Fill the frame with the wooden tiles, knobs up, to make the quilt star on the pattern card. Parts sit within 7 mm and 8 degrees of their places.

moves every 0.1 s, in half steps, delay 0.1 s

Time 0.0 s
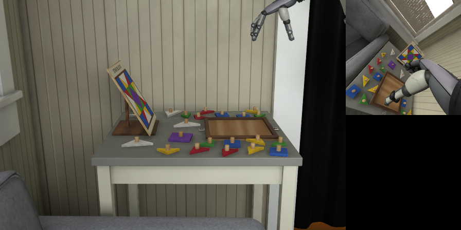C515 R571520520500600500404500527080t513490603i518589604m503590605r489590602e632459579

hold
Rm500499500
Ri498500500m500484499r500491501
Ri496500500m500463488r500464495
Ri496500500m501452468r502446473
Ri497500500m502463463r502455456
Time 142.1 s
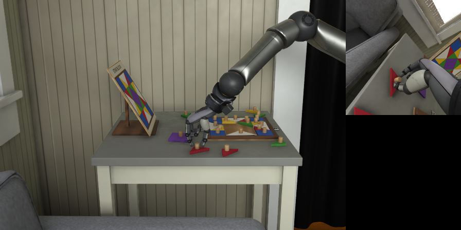C515 R518595517500600500402500521008t512524604i513552606m506536562r492534555e599514545

R501500498t500504500i501494500
Rt501500500i500498499
Rt501504499i501494498
R501496498t501508497i501491496m500500497r500500497
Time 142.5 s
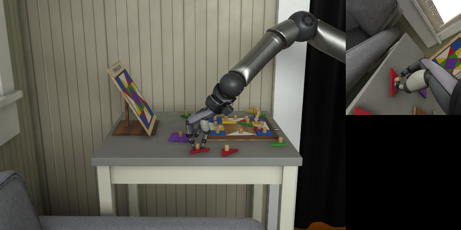C515 R518596518500600500402500521004t512525605i513548606m506536562r492534555e598514545

R501484498
R502468501500502500500t500509498i501491497
R504456508500510500500m500500497r500500498
R508452518500522500500t501509498r500500498
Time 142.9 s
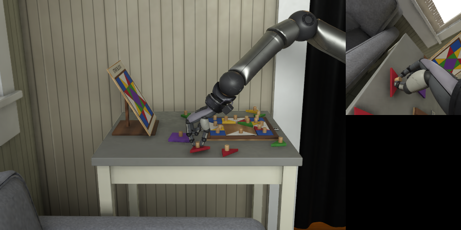C515 R518594517500600500402500521003t513526604i513547605m506536559r492534552e599513546

R517456536500534500500m500500497r500500498e519470505
R523462553500542500500e522468510
R529472571500548500500m500500497r500500498e522468515
R533482583500550500500e522470515
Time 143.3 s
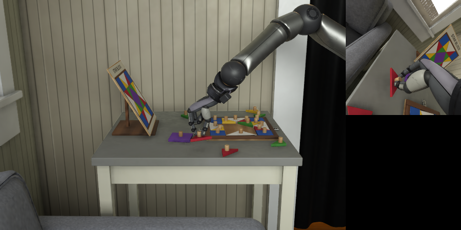C515 R520587522500600499407500537003t512526604i513547606m506537556r492534550e602509546

R536490588503550499500e522474517
R537496590503548499500m500501498r500501498
R537498590501548498500
R537498590500548500500
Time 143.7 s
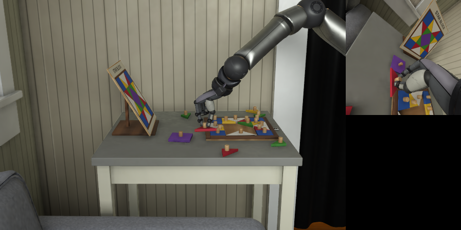C515 R526585536500600500421500561003t512526604i513547606m506537554r492534548e605504549

R537498590500550500500
R537498590502550501500e514492520
R537498590500550500500
R537498590500550500500
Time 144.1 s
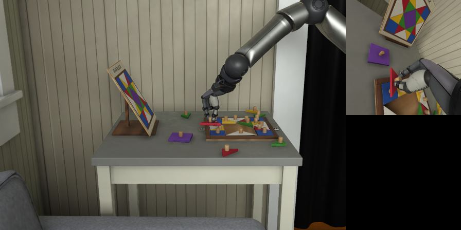C515 R532585553499600500444500583003t512526604i513547606m506538553r492535547e609501553

R537498590500550500500
R536498588503548499500
R532502580501548498500e502506524
R529506571501548498500e496510522
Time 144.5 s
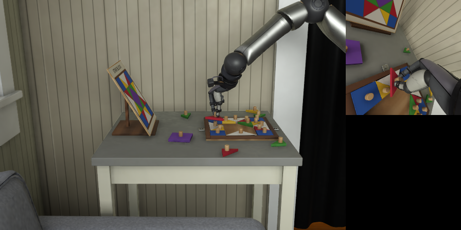C515 R537585567499600500466500594003t512526604i513547606m506538553r492535547e610501556

R521514553500544500500e488516515
R513520533502536501500e484520503
R507528515502524501500
R505530504
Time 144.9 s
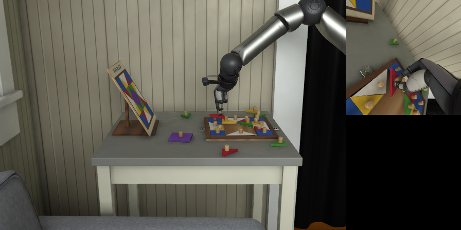C515 R541587576500600500490500599003t512526604i513547606m506538553r492535547e609503558

R503522499
hold
hold
hold
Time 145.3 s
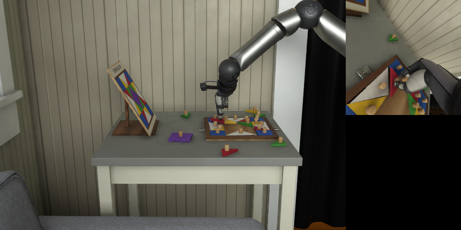C515 R542591577500600500495500600003t512526604i513547606m506538553r492535547e607505558

hold
R502506501
R501514503
R497518503
R492518505
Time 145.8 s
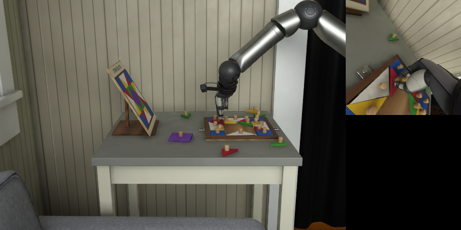C515 R542592578500600500495500600003t512526604i513547606m506538553r492535547e606506558

R492512504
hold
hold
hold
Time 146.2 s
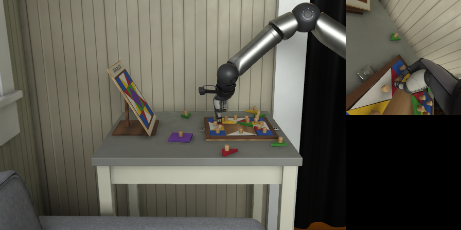C515 R541594578500600500495500600003t512526604i513547606m506538553r492535547e605508558

hold
hold
R501500498
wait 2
Rt501505499i501496499r500501500
R499498497t500499500i500499500r500501500
Rt500498500i500501500r500499500
R501494498t500497500i500502500r500499500
R501482498t500496500i499504500
R501470496500496500500t500493500i499511499m500500502r500500502
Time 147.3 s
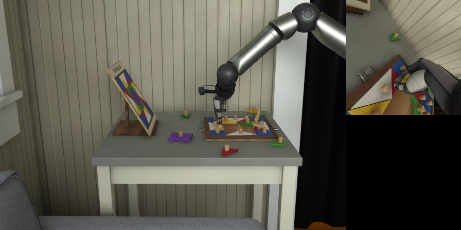C515 R540594578500600500495500600008t512523604i513549606m506538553r492535547e605508558

R501464479500484500500t500495500m500500503r500499505
R501466458500472500500t501498500m500499503r500499506
R501470423500460500500i500503500m500499506e521468482
R499476393500454500500m500499506r500500504e519468473
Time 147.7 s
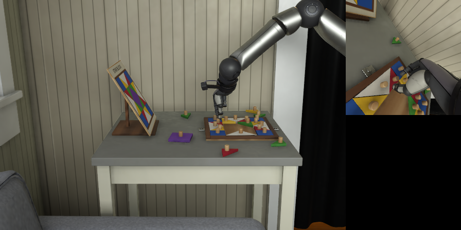C515 R540589573500600500483500598016t513519605i512559605m506537557r492534553e608503556

R500484368500450500500t500501500e513472460
R500492355500448500500e508478450
R500496351500448500500i500499500m500500502e503484446
R501498349500448500500e501490445
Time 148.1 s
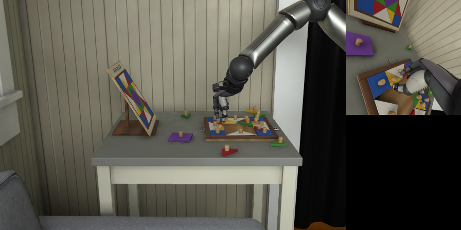C515 R540587553500600500459500591016t513520605i513560605m506536561r492534555e610500551

R501498349500448500500e499494446
R500500351500448500500e496500447
R500502361500450500500e496502454
R501506377498450499500
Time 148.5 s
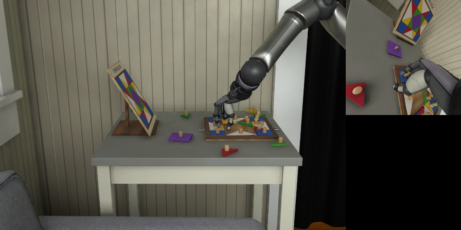C515 R539587526500600501431499573015t513520605i513559605m506536563r492534555e609499540

R501514404498454499500
R501520434498460499500
R501524464500472500500
R502522484
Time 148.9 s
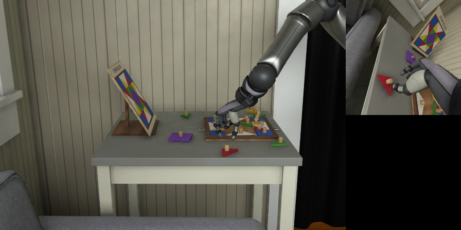C515 R539590513500600500416500555015t513520605i513559605m506536563r492534555e608500536

hold
R501506498
hold
hold
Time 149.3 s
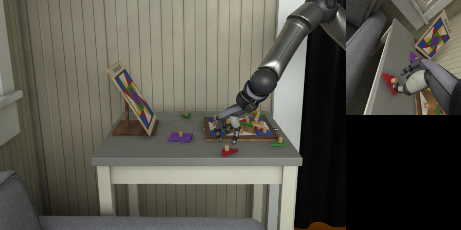C515 R539591513500600500415500553015t513520605i513559605m506536563r492534555e608500535

hold
R500514500t500504500i500497500
R500526500t500505500i500496500
R500528500t500505500i500496500
R500520500t500504500i500496500
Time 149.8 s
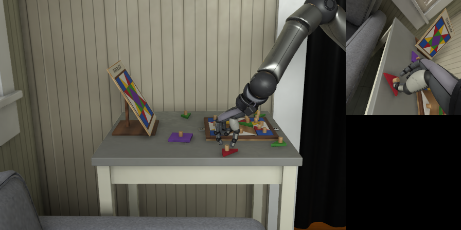C515 R539594513500600500415500552010t513523605i513556605m506536563r492534555e607501535

Rt500504500i500496500
Rt500504500i501495500
Rt500504500i501495500
Rt500505500i501495500
